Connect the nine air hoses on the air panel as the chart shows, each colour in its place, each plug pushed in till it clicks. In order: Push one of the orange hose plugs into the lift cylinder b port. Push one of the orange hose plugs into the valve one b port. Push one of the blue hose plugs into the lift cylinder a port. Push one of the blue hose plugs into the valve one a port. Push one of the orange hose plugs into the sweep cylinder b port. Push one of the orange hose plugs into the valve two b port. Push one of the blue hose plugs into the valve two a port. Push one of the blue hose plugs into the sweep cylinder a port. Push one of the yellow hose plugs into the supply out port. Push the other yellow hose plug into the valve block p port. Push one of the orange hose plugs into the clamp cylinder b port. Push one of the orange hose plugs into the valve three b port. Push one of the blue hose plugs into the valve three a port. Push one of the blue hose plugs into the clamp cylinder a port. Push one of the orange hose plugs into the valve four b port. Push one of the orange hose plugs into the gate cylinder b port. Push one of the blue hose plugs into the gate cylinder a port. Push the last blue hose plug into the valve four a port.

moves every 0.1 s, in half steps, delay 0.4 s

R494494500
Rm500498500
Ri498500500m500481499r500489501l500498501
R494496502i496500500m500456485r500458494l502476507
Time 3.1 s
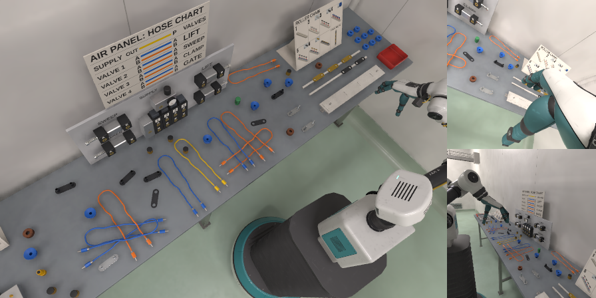C564 R692737421500600500449500586096t515488623i521606624m504606625r487607622l472604602e759734363

Ri495500500m502444462r502436467l506446496
Rm502457456r503447447l507438468
Ri498500500m502481467r502475452l504461454
Rl501488464
Rm500499494l501500483
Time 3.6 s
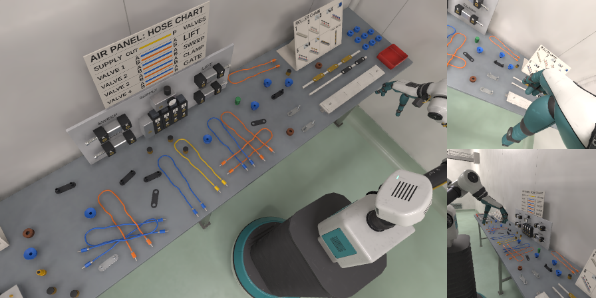C564 R692737421500600500449500586081t515488623i518606624m504563611r488565615l474579609e759735364

Rm500500496l501500495
R494488500r500500499l501499497e500490497
R494474500l500500498e502474493
R494454500e504438478
R493440501e504414468
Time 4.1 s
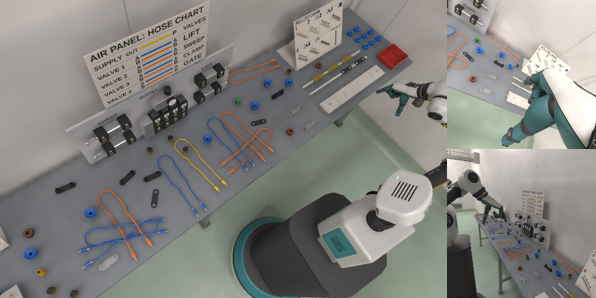C564 R692737421500600500449500586072t515488623i516605624m506544576r490540567l479539562e759735364

R493438501e502412472
R491448502e500452503
R493464504e498500531
hold
hold
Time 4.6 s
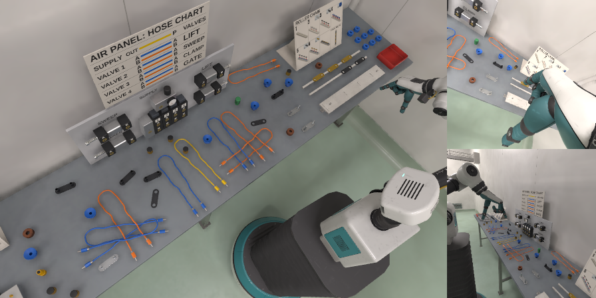C564 R692728420500600500449500586072t515488623i516605624m506544575r490540566l478539560e760719356

hold
hold
R495494497
hold
R494496502
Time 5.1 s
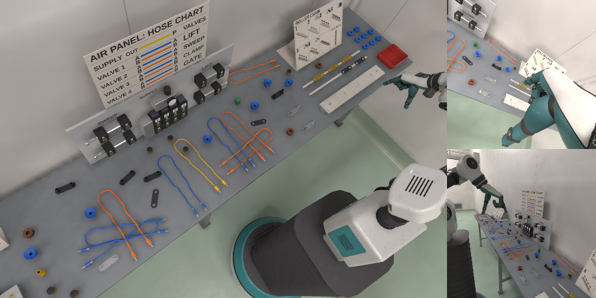C564 R692724421500600500449500586072t515488623i516605624m506544575r490540566l478539560e760718360

R491500505500498500500
R488506508499496498500
R484514512499494498500
R481520514496492498500
R473528518497490500500
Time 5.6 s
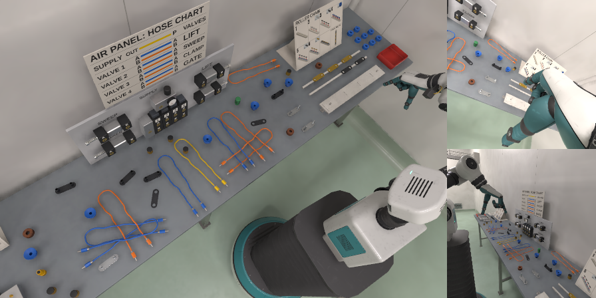C564 R691725421500600500449500586072t515488623i516605624m506544575r490540566l478539560e759720361

R472534522496488498500
R466544522494484500500e484554549
R464550523494484500500e480558550
R459556523493482501500e474572555
R453564522493482501500e473574548
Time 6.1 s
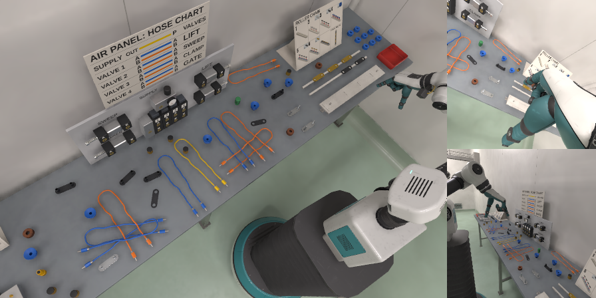C564 R687732425501600497442503581072t515488623i516605624m506544575r490540566l478539560e758725367

R451568519494480502500e466574546
R447576515494480502500e462582541
R443580510493480504500e458590537
R441584506491480505500
R440586502491480505500
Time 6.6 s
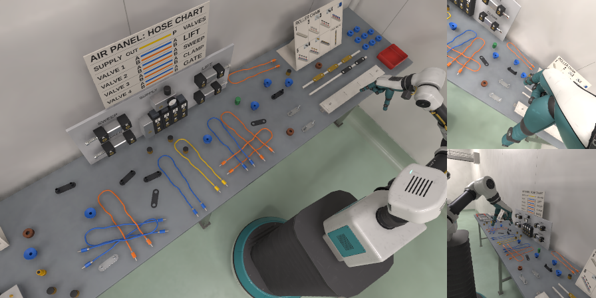C564 R678748429500600492430506571072t515488623i516605624m506544575r490540566l478539560e751741378

R438588496491482505500
R436590487491482508500
R436590482491482508500
R436586476491484508500
R437584470489486509500
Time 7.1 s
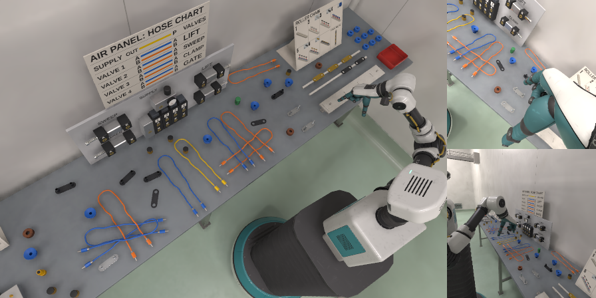C564 R666767430498599485420508560072t515488623i516605624m506544575r490540566l478539560e739764386

R438580466489486509500
R440576462489486509500
R443572459491488511500
R446566457489490509500
R449558454491492508500
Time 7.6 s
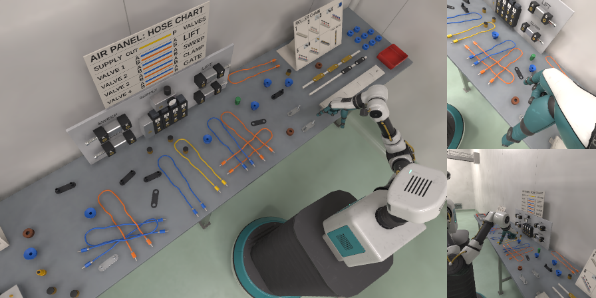C564 R651788424493597475413506548072t515488623i516605624m506544575r490540566l478539560e723788383

R452550454491494508500
R457544457492494507500
R462540459492496507500
R464534462492496507500
R470528465492496507500
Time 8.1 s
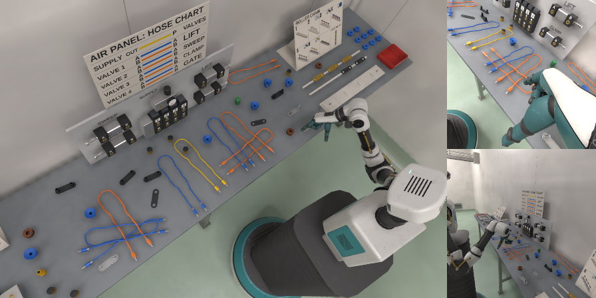C564 R637805413488593466408503540072t515488623i516605624m506544575r490540566l478539560e708805372

R475522471494496505500
R482516476
R484510482497500503500
R489504488
R493502492
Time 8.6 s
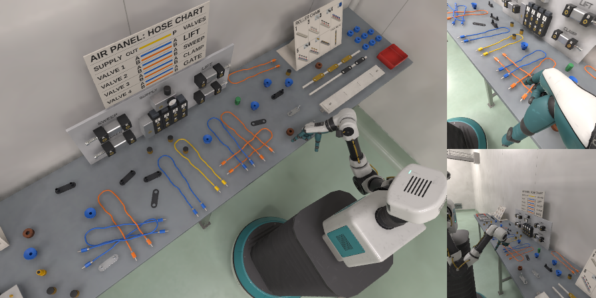C564 R630813405485590460407501537072t515488623i516605624m506544575r490540566l478539560e699813362

hold
hold
hold
hold
hold
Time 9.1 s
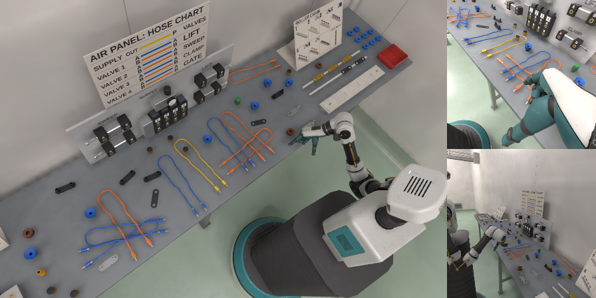C564 R629814403484590459407500537072t515488623i516605624m506544575r490540566l478539560e696815359

R496496498
R496494498
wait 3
E496500
E478499
E448498
E412497
E382496
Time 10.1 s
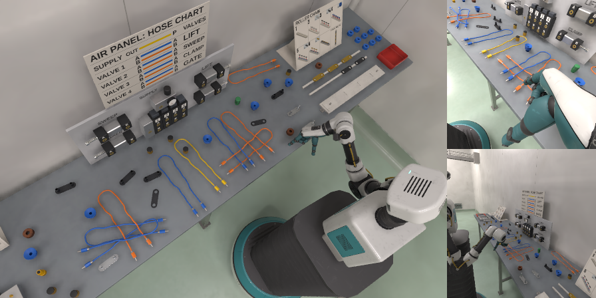C564 R628814403484590459407500537072t515488623i516605624m506544575r490540566l478539560e696815359

E365496
E362496
E375496
E402497
E440498
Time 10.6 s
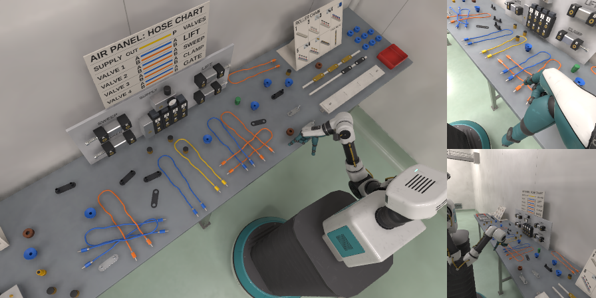C564 R628814403484590459407500537072t515488623i516605624m506544575r490540566l478539560e696815359

hold
hold
hold
hold
hold
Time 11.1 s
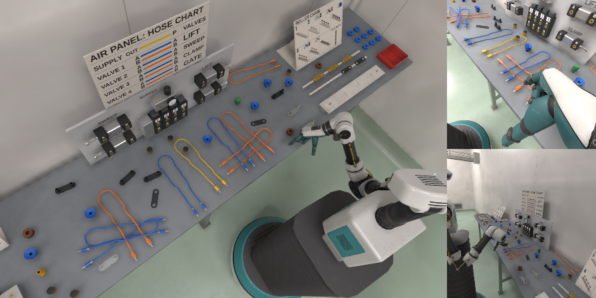C564 R629814403484590459407500537072t515488623i516605624m506544575r490540566l478539560e696815359

hold
R498506520504500498500t500505501i499495501
R498516544508502497500t500512501i499489501
R497522562512506497500t500512501i500488501
R497522562512506497500t500512499i500487495
R497514540508504497500t500510493i500487488
R498504518t500513486i501487483
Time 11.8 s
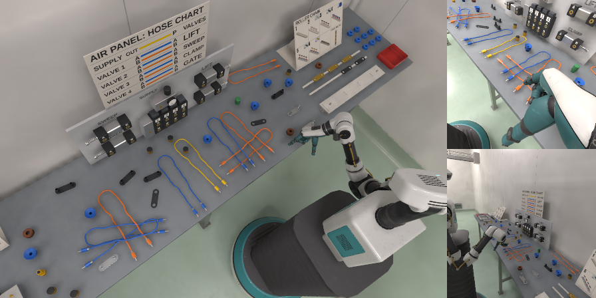C564 R628815405484590460407500537067t515490624i515602625m506544575r490540566l478539560e694814361

Rt500511484i501489487
Rt501511488i502490494
Rt501512494i501490499
Rt501510498i500495500
Rt501509499i500495499
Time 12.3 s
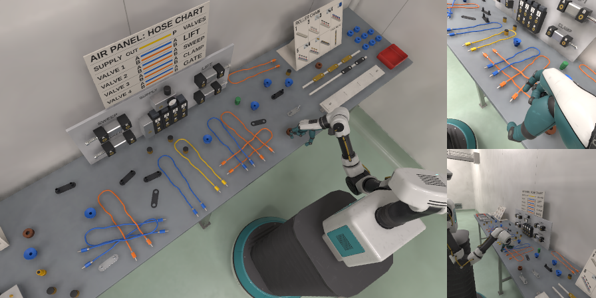C564 R628819416485593466408499540035t516511615i516579611m506544575r490540566l478539560e692813363

Rt500499499i501496498m500500499 B500500501
Rt500498500i500496500 B504503508
Rt500499500 B510508521
R494498498t501502500i500499501 B517515537
R488500501500500498500t501504500m500500501 B522521552
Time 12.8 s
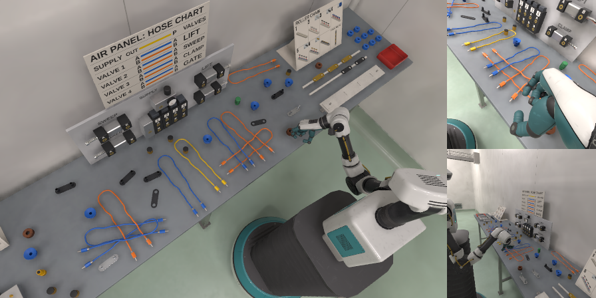C564 R628819416485593466408499540015t517526606i517569608m506544575r490540566l478539560e692813363

Rt500506498i501493497m500500499r500501499l501500499 B527526563
Rt501512496i503487494m500500497r500500497l501500497 B531529570
Rt500502499i500498499m501500500r500501500l501500500 B532531574
Rt500498501i499505502m500500502r500500501l500500501 B532531575
Rt500494503i498509504m500500502 B530529571
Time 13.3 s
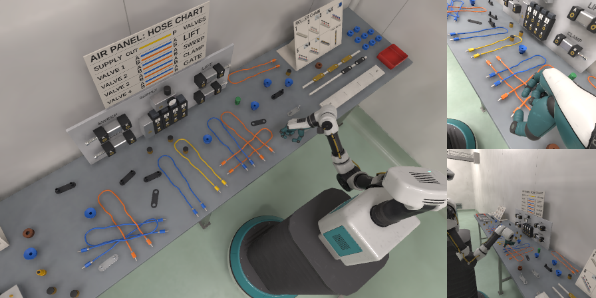C564 R606819415489593465404499529013t517526606i517566608m506544574r490540566l478539560e670814372

Rt500497502 B528526564
B523521553
R505496497 B517516541
B510509525
hold
